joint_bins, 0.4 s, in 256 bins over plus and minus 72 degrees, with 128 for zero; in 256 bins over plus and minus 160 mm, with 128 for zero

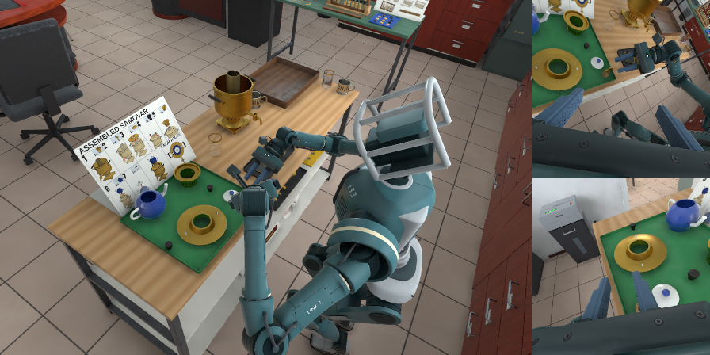R joints 43 35 -40 114 -105 63 -15, 468 -21 162, 28 80 -53, 94 -34 0, 34. L joints 69 64 -28 124 -67 82 24, 373 172 342, 28 -69 -66, -69 -62 36, 110. Torso joints 302. Base. Camera 137 758 1056, 23 -66 -72, -91 -40 7

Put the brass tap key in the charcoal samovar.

128 128 128 128 128 128 128 79 128 128 128 128 128 128 128 255 128 129 76 136
